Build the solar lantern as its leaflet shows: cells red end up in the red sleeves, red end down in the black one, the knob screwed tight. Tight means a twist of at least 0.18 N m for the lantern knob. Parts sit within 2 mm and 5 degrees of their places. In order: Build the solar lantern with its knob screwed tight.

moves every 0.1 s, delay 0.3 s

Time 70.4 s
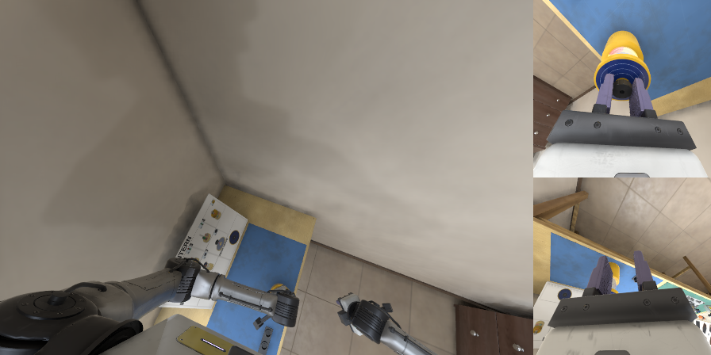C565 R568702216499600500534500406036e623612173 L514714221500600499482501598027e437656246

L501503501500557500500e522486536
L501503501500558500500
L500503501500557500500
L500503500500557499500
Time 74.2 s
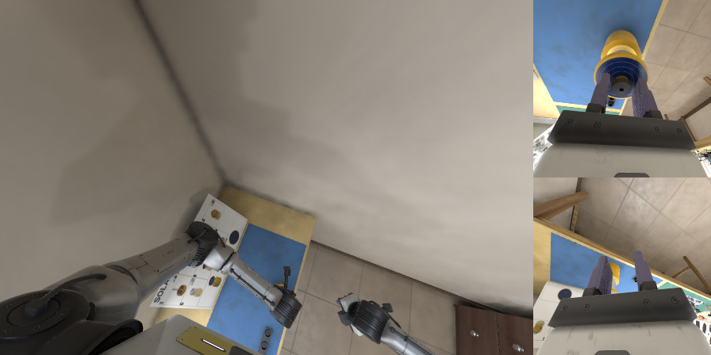C565 R568701216499600500534500406036e623612173 L514713221500600499597499477037e446650264

L500500500500443500500
L500500500500443500500
L500500499500443500500
L501500499500443500500
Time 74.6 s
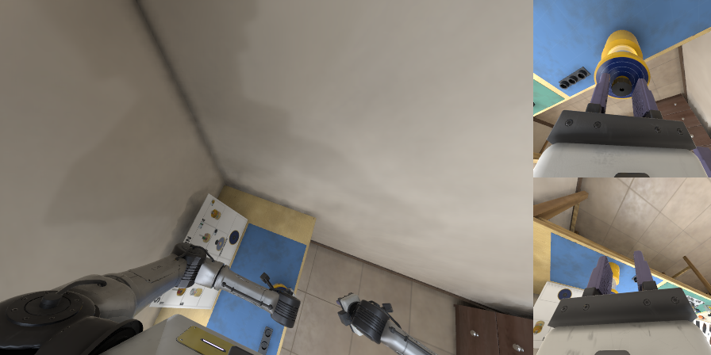C565 R568701216499600500534500406036e623612173 L514713221500600499583500556037e437656250

L501500499500443500500
L500500500500442501500
L500500500500442501500
L500500500501443500500
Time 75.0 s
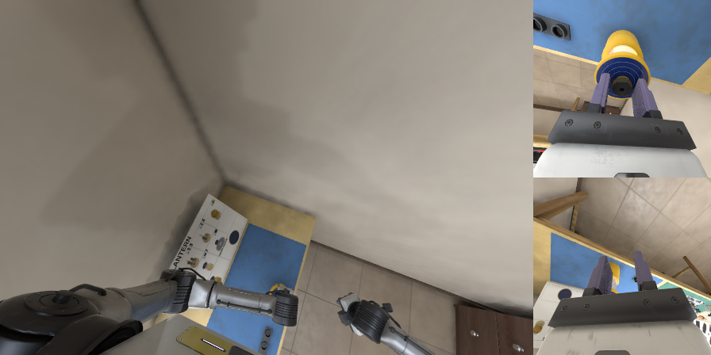C565 R568701216499600500534500406036e623612173 L514713221501600499504501600037e432658228

L500500500501443500500e505493458
L500500500500443500500
L501500500500443500500
L501500499500443500500
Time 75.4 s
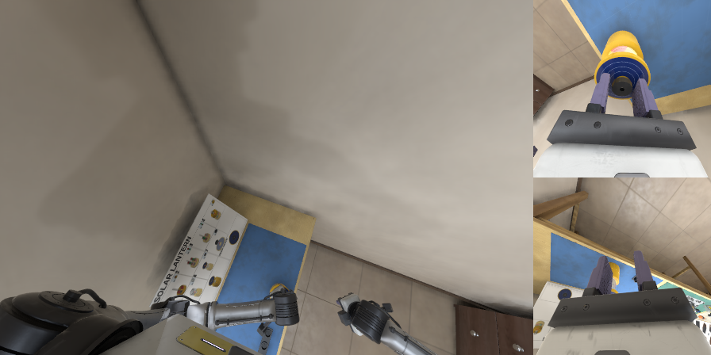C565 R568701216499600500534500406036e623612173 L514713221500600499437501577037e433657213

L501500499500443501500e515486464
L500499500501443501500e510491479
L500499501501443501500e502498495
L500500500501443500500e499500501
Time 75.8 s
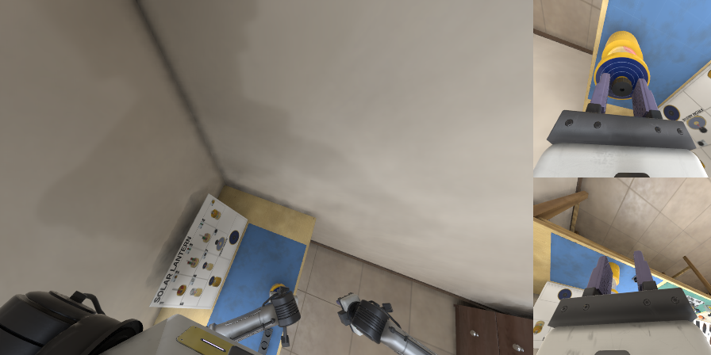C565 R568701216499600499534500406036e623612173 L513713221501600499400500496037e439651192

L500500500500442500500e500500500
L500500499500446500463e499501502
L500500500500465500500e498502504
L500501501
